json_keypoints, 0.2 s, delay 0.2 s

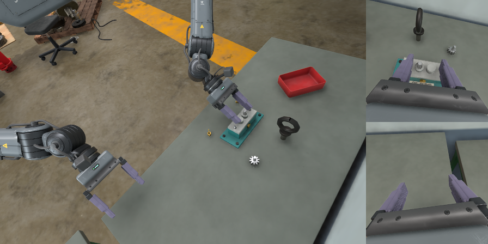R 524 -245 954, 79 0 -62, 10 -99 12, 94. L 599 192 891, 83 0 -56, 0 -100 0, 59. Base. Camera 818 -193 1456, -51 34 -79, 73 65 -20
{"right": {"points": [429.5, -244.9, 1027.9, 518.2, -188.3, 946.8, 529.3, -301.0, 960.5]}, "left": {"points": [499.3, 191.7, 957.6, 598.9, 151.8, 890.8, 599.1, 231.2, 890.9]}, "base": [0.0, 0.0, 0.000]}

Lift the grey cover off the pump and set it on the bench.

{"right": {"points": [429.5, -244.7, 1027.9, 518.2, -188.2, 946.7, 529.3, -300.8, 960.4]}, "left": {"points": [499.0, 191.9, 944.2, 598.8, 151.8, 877.8, 599.1, 231.2, 877.8]}, "base": [0.0, -0.1, 0.000]}
